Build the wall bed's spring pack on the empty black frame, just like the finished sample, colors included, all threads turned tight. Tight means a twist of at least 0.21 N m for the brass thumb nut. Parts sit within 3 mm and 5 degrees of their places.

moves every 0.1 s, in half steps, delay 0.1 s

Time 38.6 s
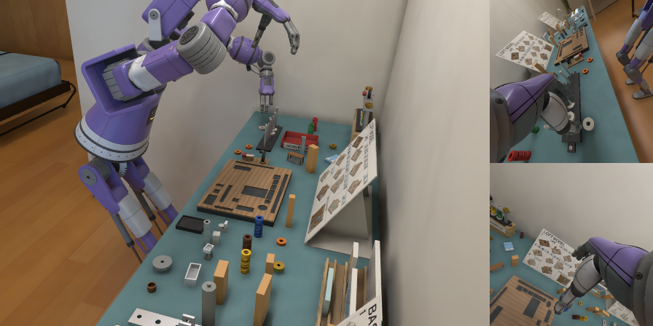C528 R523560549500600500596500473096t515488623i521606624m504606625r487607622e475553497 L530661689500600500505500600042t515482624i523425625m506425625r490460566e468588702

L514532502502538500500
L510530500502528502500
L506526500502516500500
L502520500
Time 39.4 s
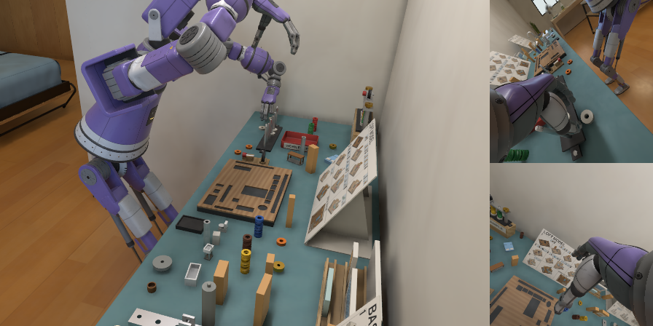C528 R523560549500600500596500473096t515488623i521606624m504606625r487607622e475553497 L532669689500600500527500596042t515482624i523425625m506425625r490460566e477594698

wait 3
L498506500500496500500t500498500
L496514502500492500500t500493500i500503500m500503500r500500499
L492526504502488500500t500498500i500501500m501500500r501500500
L488534504502486500500t500493499i500504499m500504499r500500498
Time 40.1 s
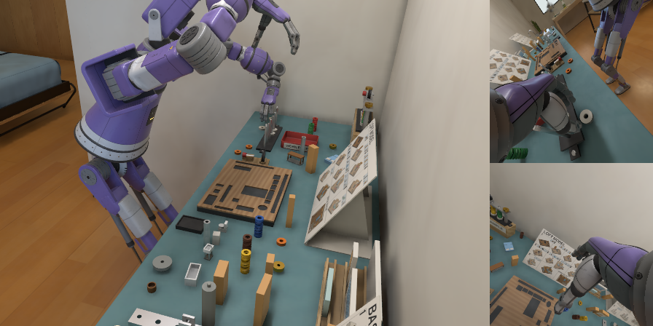C528 R523560549500600500596500473096t515488623i521606624m504606625r487607622e475553497 L532671690500600500523500597038t515478624i523426625m506426625r490460565e476594699

L488538502500486500500t500503500i500499500m500499500r500500501
L494536502500490500500m500499501
L498532500t500505501
L498528500
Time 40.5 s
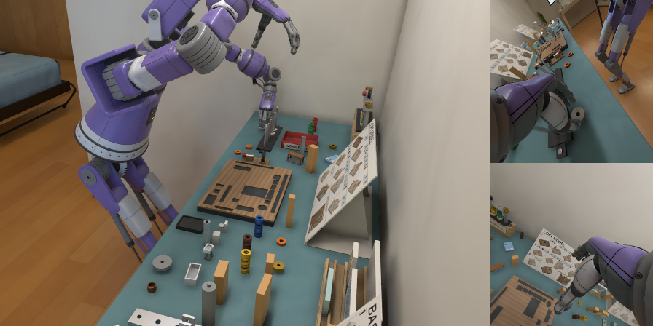C528 R523560549500600500596500473096t515488623i521606624m504606625r487607622e475553497 L530678690500600501515499599039t515479624i523426625m506426625r490460566e476596698

L500520500
L500512500500502500500t500497500i500502500m500503500
Lt500494500i500508500m500506500
L500500500500498500500i500509500
